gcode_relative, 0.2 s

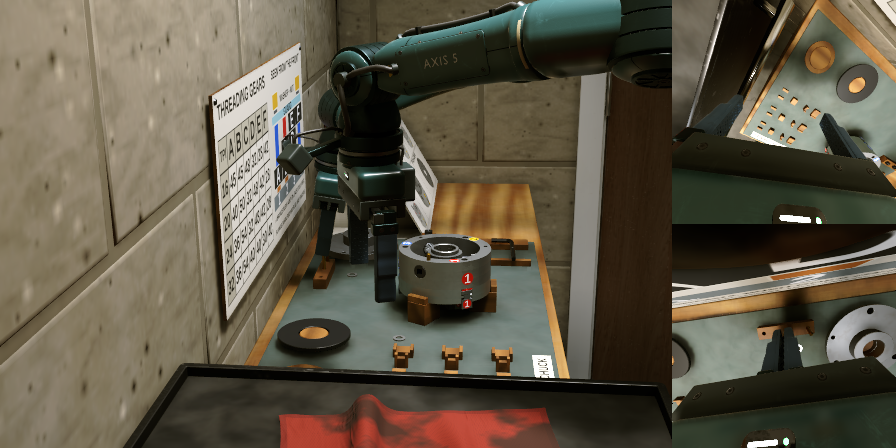R 648 -95 65, 18 1 -98, 10 -99 0, 3. L 527 280 167, 0 0 -100, 36 -93 0, 108. Base. Camera 406 1196 505, 16 -94 -30, -99 -16 -3

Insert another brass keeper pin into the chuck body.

T1 G91 G1 X0.0 Y0.1 Z19.0 A0.0 B0.0 C0.0 S0.0
